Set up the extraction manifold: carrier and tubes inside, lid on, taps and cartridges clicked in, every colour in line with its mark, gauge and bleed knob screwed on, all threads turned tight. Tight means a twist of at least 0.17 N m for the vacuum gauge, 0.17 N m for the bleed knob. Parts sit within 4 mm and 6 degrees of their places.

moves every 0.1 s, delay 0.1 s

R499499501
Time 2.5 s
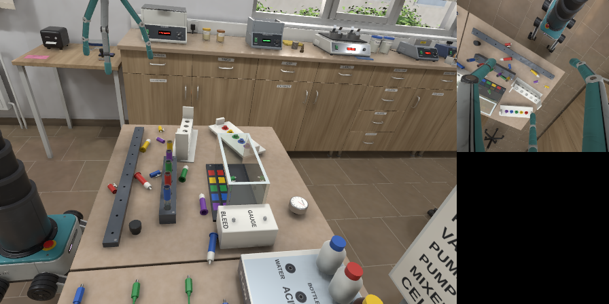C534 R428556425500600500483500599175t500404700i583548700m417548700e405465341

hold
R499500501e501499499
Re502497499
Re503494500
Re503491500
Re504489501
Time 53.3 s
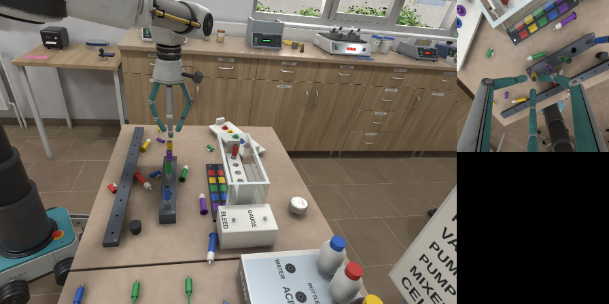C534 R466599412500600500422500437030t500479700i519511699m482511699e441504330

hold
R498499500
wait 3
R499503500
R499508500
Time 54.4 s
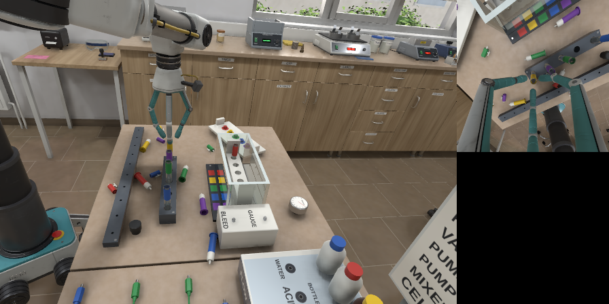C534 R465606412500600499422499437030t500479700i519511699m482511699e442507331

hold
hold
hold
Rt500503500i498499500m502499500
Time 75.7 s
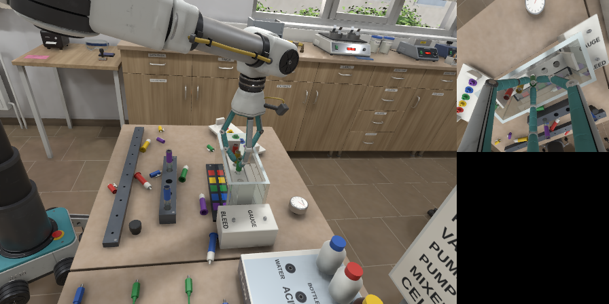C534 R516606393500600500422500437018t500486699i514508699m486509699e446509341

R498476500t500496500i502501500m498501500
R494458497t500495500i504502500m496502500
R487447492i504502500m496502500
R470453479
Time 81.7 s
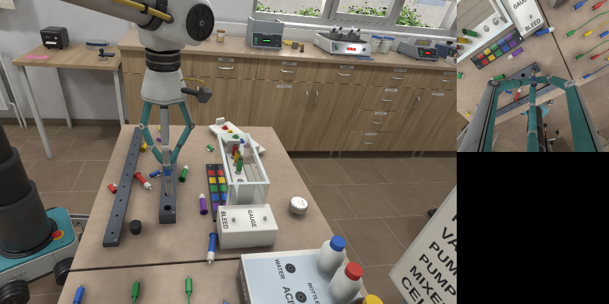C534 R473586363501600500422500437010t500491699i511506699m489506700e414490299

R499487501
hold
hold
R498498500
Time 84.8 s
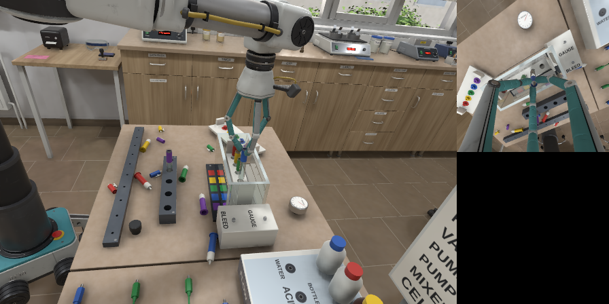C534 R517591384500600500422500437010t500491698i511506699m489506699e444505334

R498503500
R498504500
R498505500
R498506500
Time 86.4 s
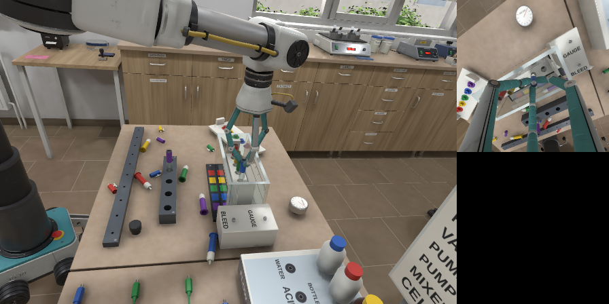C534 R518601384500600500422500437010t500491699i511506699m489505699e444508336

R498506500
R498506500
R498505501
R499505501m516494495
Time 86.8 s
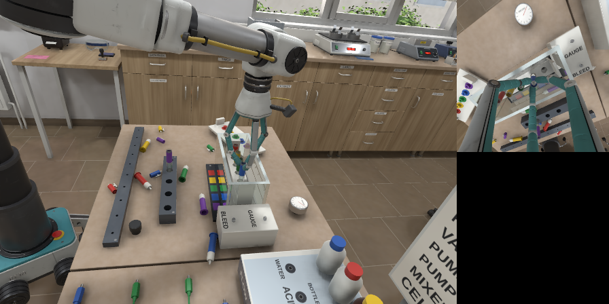C534 R518603384500600500422500437010t500491699i511506699m489505699e444509337

R499505501
R498506500
R498505500
hold
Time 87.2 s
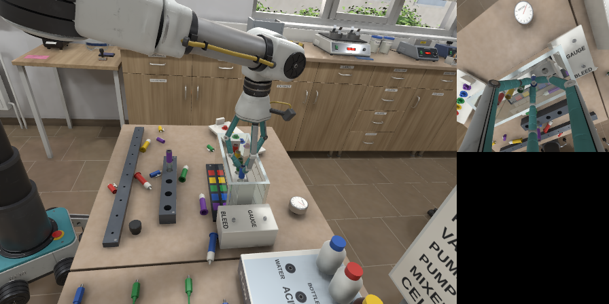C534 R518606384500600500422500437010t500491699i511506699m489506700e444510338

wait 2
Rt500506498i488494496m512495496
Rt500502500i496498499m504498499
Rt500499500i501500500m499500500
Rt500499500i501501500m499501500
Rt500498500i501501500m499501500
Rt500498500i502501500m498501500
Rt500497500i503502500m497502500
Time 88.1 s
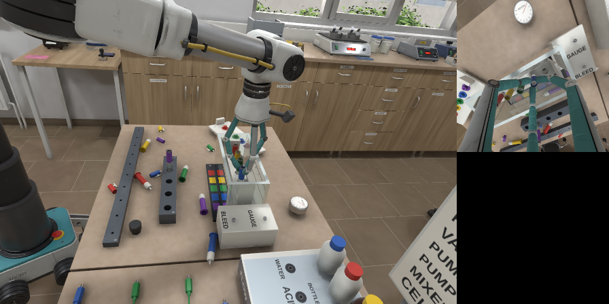C534 R518606384500600500422500437015t500488699i513507700m487507700e444510338

Rt500497500i502501500m498501500
Rt500497500i500501500
hold
R498496500t500498501
R498488500
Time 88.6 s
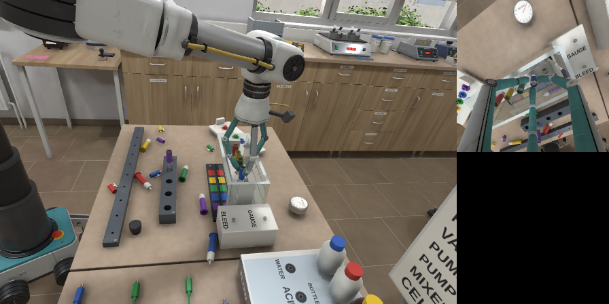C534 R518606384500600500422500437021t500484699i515508700m485508700e444510338

R497476500500499500500t500497500i502501500m498502500
R493459502500495500500t500495500i504502500m497503500
R484447505500489500500
R463453511500481500500t500498500
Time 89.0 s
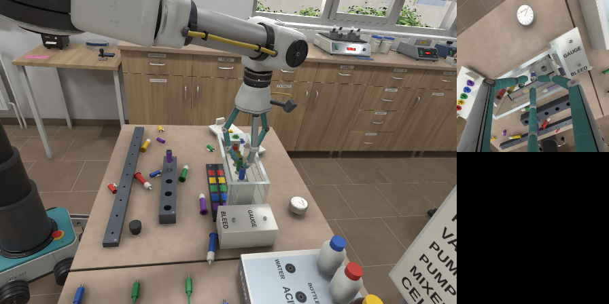C534 R516595385500600500425500433029t500479700i518510700m482511700e443506334

R442468516500476500500
R426483520500473501500
R420492523500473501500
R417499524500473501500
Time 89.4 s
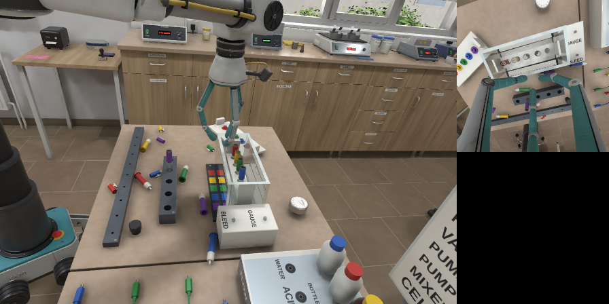C534 R496587391501600500447501415030t500479700i519510700m482511700e438502324

R419505524500473501500
R429514520500474501500
R442524516500475502500
R462529511500480502500e500503500
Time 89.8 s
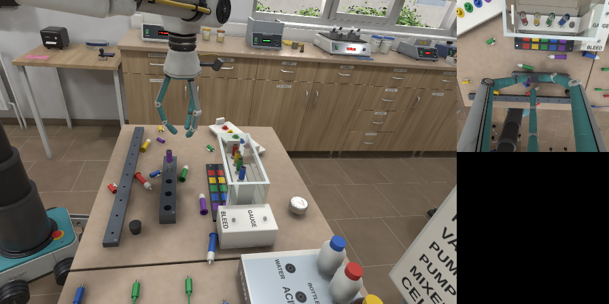C534 R472591399501600500475500403030t500479700i519510700m482511700e435502319

R478528506500485501500
R490518503500491501500
R495509501
hold
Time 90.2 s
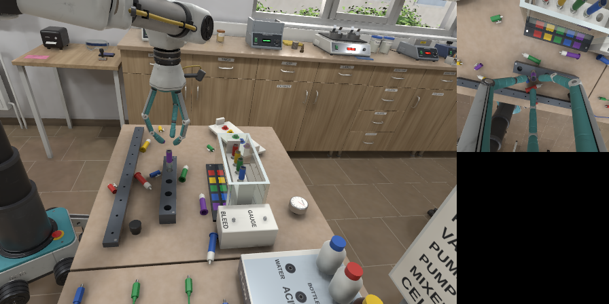C534 R467599400500600500489500401030t500479700i519510700m482511700e435503320

hold
hold
R499504501
R499509501
R499516501
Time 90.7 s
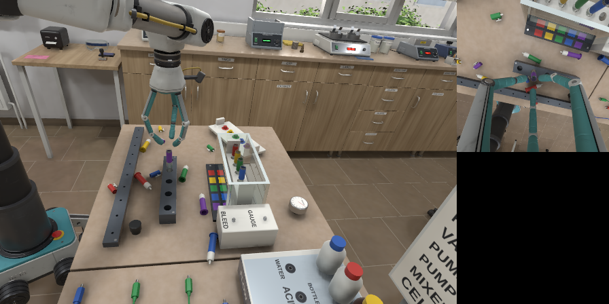C534 R467600400499600500489500401030t500479700i519510700m482511700e436504321

R499520500
R498519500
R498515500
hold
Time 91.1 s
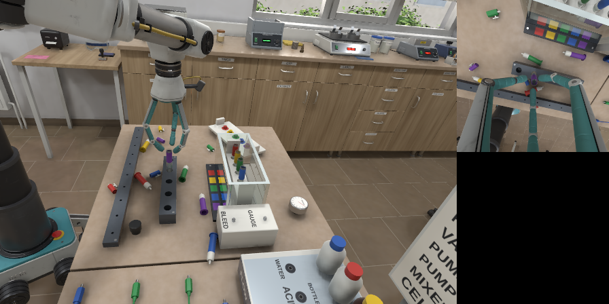C534 R467606400499600500489500401030t500479700i519510700m482511700e436506322

R499503500
hold
Rt500503500i497499500m503498500
Rt500505500i495497500m505497500
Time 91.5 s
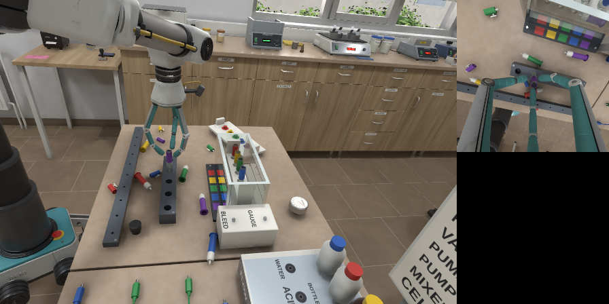C534 R467608400499600500489500401029t500479700i519510700m482511700e436506322

Rt500505500m505497500
Rt500505500i495497500m505497500
Rt500505500i495497500m505497500
Rt500505500i495497500m505497500
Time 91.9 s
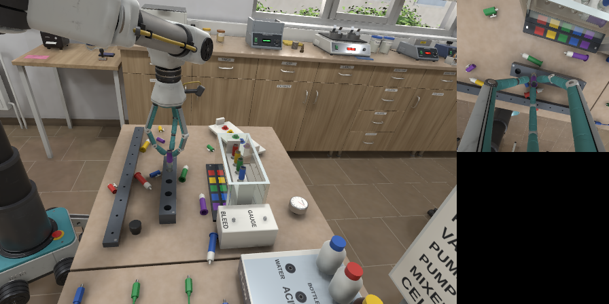C534 R467608400499600500489500401016t500486700i513507700m488507700e436506322

Rt500505500i499500500m501500500
Rt500501500i497499499m503499499
Rt500504498i492496497m509495497
Rt500508496i486492494m514491494
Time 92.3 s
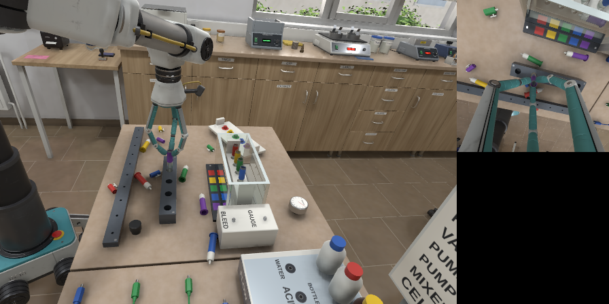C534 R467608400499600500489500401013t500489700i512507700m488507701e436506322

Rt500511496i483491493m517491493
hold
hold
hold
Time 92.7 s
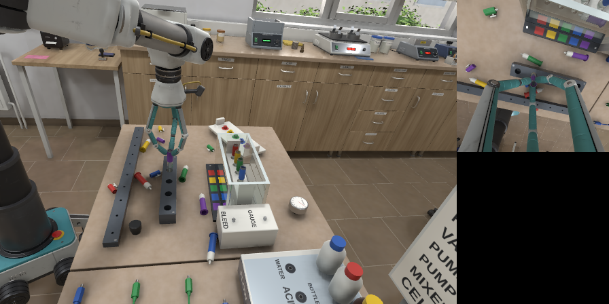C534 R467608400499600500489500401010t500490699i511505700m490505700e436506322

R498498501i484493494
R498494501
R498487501
R499471500
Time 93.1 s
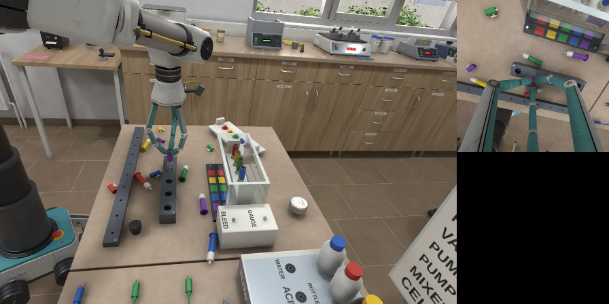C534 R467607400499600500489500401010t500490699i511506700m490505700e436505322

R499456500
R499446500
R498446500
R498453500
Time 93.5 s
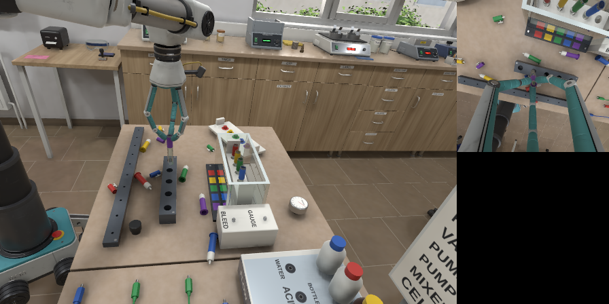C534 R467591400500600500489500401010t500490699i511506700m490505700e435502319

R498463500
R499476500t500509497m517493493
R498487501
hold
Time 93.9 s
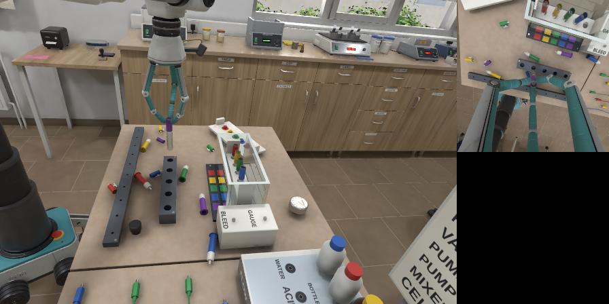C534 R467582400500600500489500401010t500490699i511506700m490506700e434500318

R498497501
hold
hold
R507490496
R517481492
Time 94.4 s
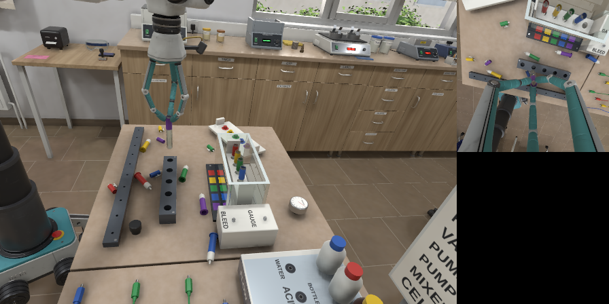C534 R467581400499600500489500401010t500490699i511506700m490506700e434499318

R533470484
R545465478
R556469473
R562478470i483494494
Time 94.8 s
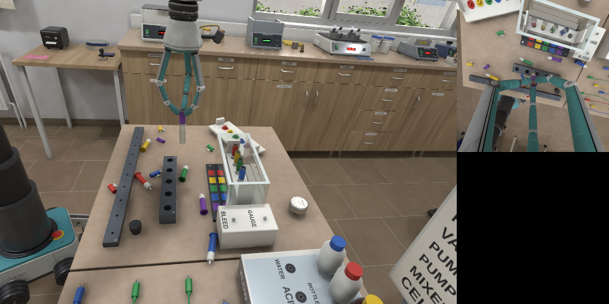C534 R481571393499600500489500401010t500490699i511506700m490506700e434498318

R566489468500500499500
R567497468
R566506468e513501519
R563514470
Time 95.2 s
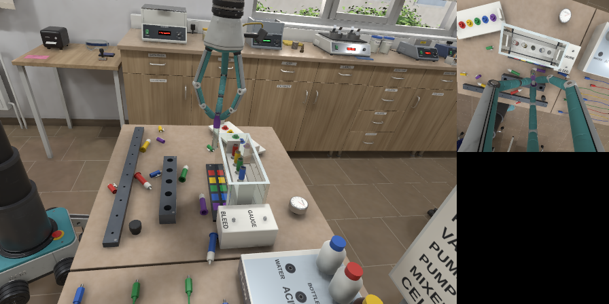C534 R504570383499600501489500401010t500490699i511506700m490506700e438498323

R550526475
R534538483
R517543491
R506541496
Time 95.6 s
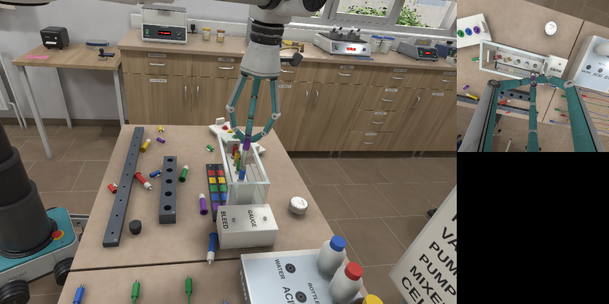C534 R518581376499600500489500401010t500491699i511506700m490506700e441501329

R500532499
R499523500
R498513500
R498507500
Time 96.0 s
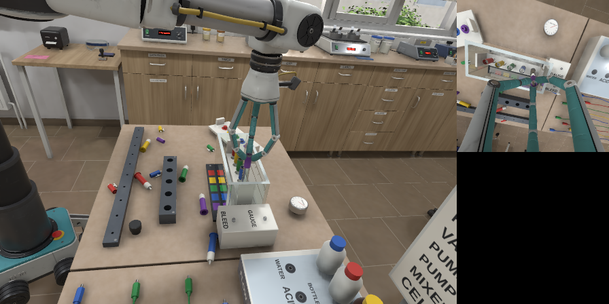C534 R519590375500600500489500401010t500491699i511506700m490506700e442504330

hold
hold
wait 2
R496499499t500508497i483494494m518493493
R495500498
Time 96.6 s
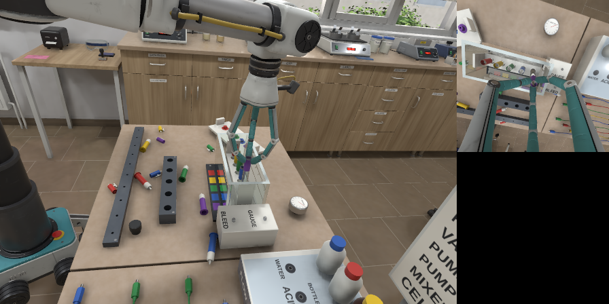C534 R519591375500600500489500401010t500491699i511506700m490506700e441504330

R495502498
R496504499
R497505500
R498506500
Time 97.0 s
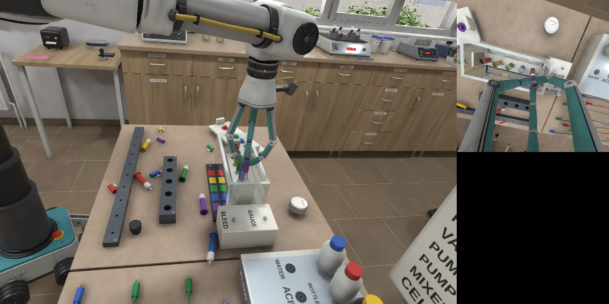C534 R518593375500600500489500401010t500491699i511506700m490506700e441504329

R498506500
R498498500
R498498499
hold
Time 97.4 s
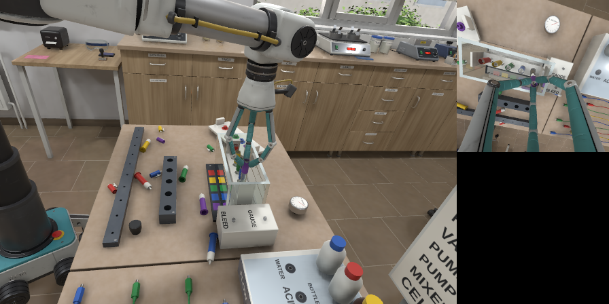C534 R518593375500600500489500401010t500491698i511506700m490506700e441505330

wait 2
Rt500507498i482494493
hold
R498497499
R498496499
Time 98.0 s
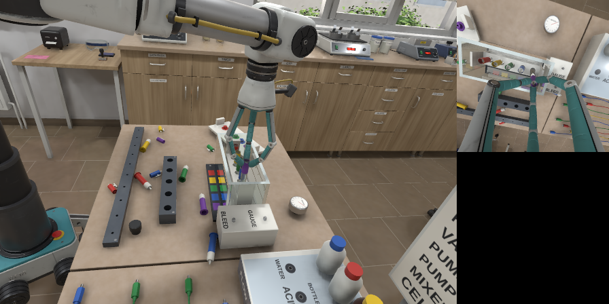C534 R518593374500600500489500401010t500491699i511506700m490506700e441505329

R498495500
hold
hold
R498497500
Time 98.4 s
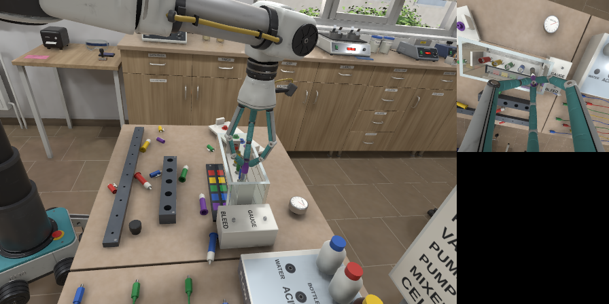C534 R517592374500600500489500401010t500490699i511506700m490506700e441504329

hold
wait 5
R497498500
hold
hold
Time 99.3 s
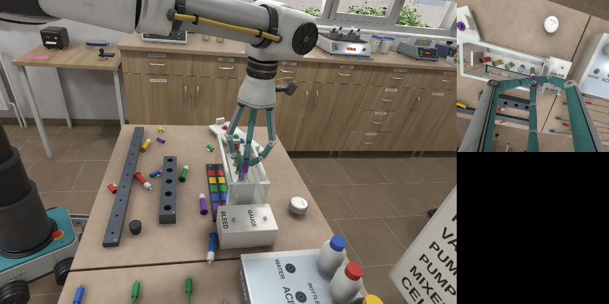C534 R517592374500600500489500401010t500490699i511506700m490506700e441504329

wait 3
R499498501
R499499501t501507498i481495493
R499501501
R499504501
R498505500
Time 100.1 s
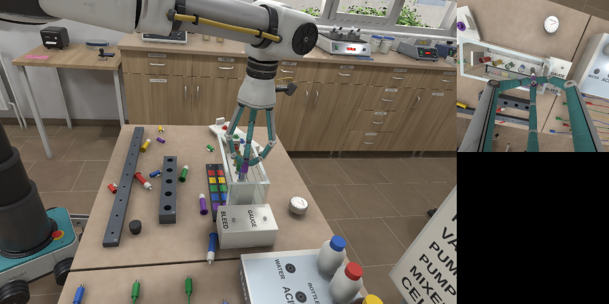C534 R517592374500600500489500401010t500490699i511507700m490506700e441504329

R498506500
R498498500
R498498499
hold
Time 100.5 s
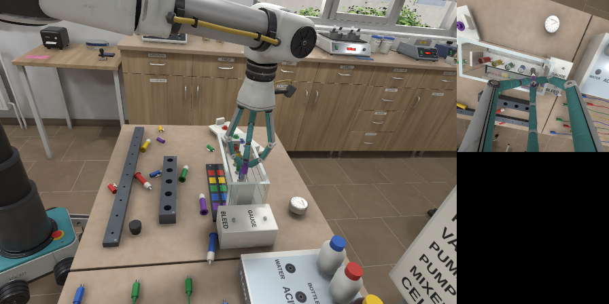C534 R517593375500600500489500401010t500490699i511507699m490506700e441505329

hold
hold
hold
R497498499
R497496500
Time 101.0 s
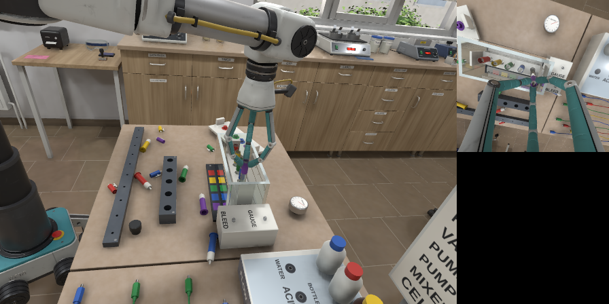C534 R517593374500600500489500401010t500490699i511507699m490506700e441505329

R498495500
Ri482493493
hold
hold
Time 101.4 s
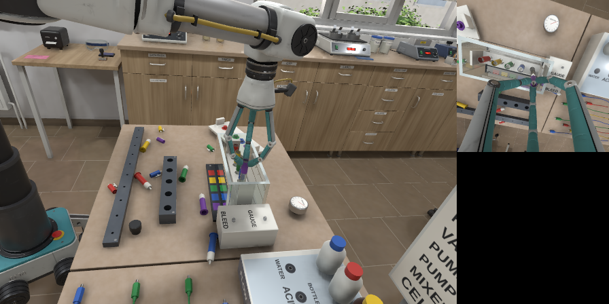C534 R517592374500600500489500401010t500490699i511506700m490506700e441504329

hold
R499497501
R501497503
R502497504
R503497504
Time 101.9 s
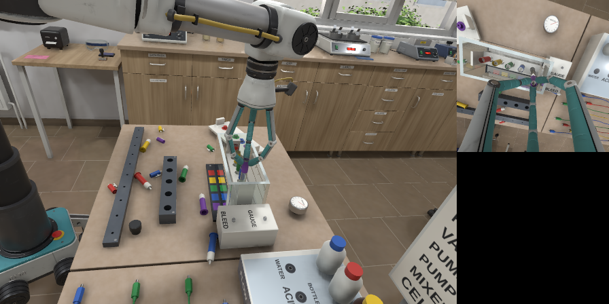C534 R518592375500600500489500401010t500490699i511506699m490506700e441504330

R502499503
R501502502
R499505501
R498506501
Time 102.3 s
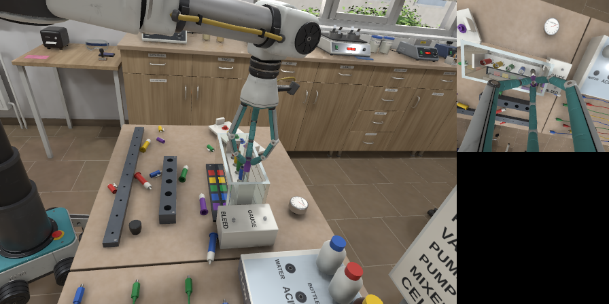C534 R519592375500600500489500401010t500490699i511506699m490506700e442505331

R498506500
R498505501t501506498m519494492
R499505501
R499505501
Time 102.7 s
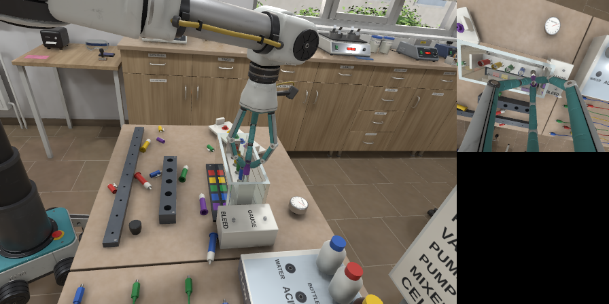C534 R519595375500600500489500401010t500490699i511506699m490506700e442506331

R499506501
R498506501
R498506501
R498506501
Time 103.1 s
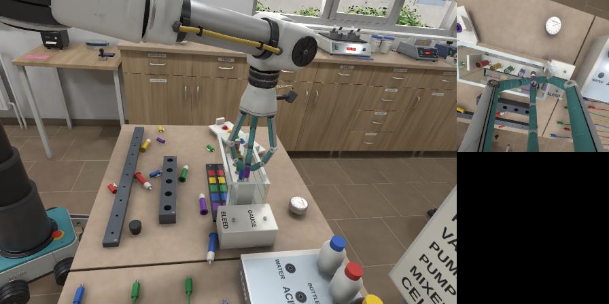C534 R519597376500600500489500401010t500490699i511506700m490506700e442506332

R498506501
R498505501
R498505500
R498505500
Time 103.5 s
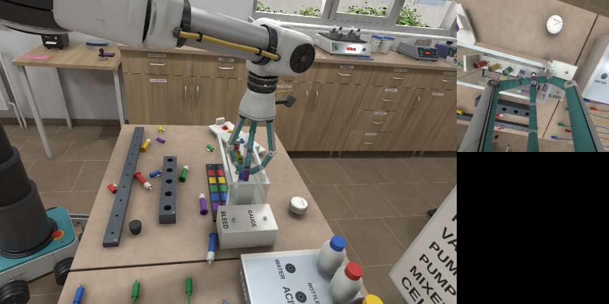C534 R519600376500600500489500401010t500490699i511506700m490506700e442508332

R498506500
R498506501
R498506500
R498506500
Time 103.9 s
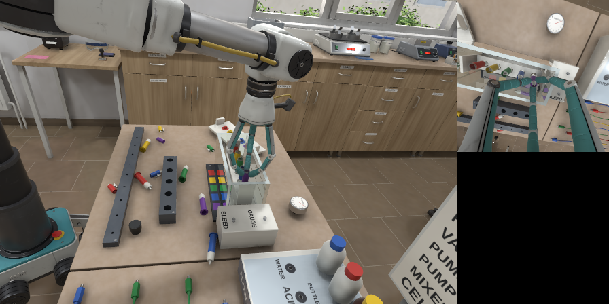C534 R519602376500600500489500401010t500490699i511506699m490506700e442509333

R498505500
R499505501
R499505501
hold
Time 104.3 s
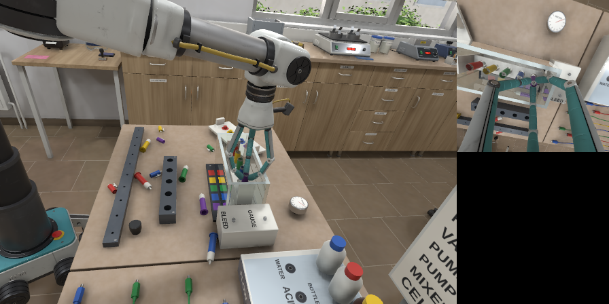C534 R519605376500600500489500401010t500490699i511506700m490506700e443510334

R498501500
hold
hold
hold
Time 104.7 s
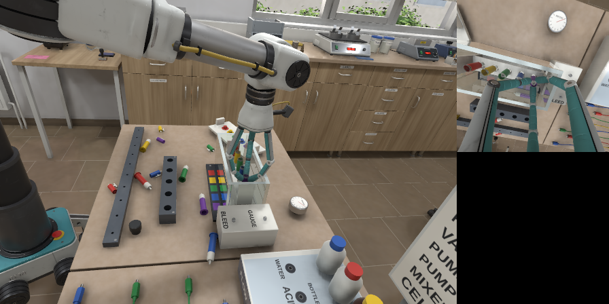C534 R519606376500600500489500401010t500490699i511506700m490506700e443510334

Rt500503499i491497497m509496497
Rt500499500i500500501m500500501
Ri501500500m499501500
Rt500498500i501501500m499501500
Rt500498500i501501499m499501499
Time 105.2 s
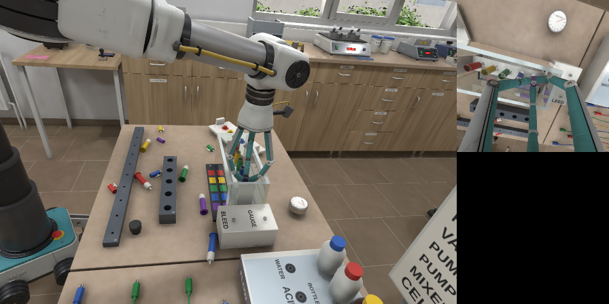C534 R519606376500600500489500401014t500489699i513507700m488507700e443510334

Rt500497500i502502500m498501500
Rt500497500i502502500m498502500
Ri501501500m498501500
Rt500498500
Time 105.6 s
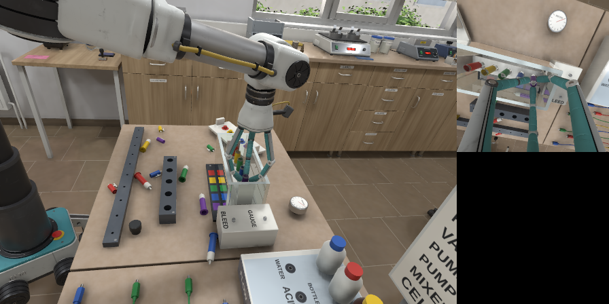C534 R519606376500600500489500401020t500484699i515509700m486509700e443510334

hold
R498495500
R498489500
R498481500
R498472500
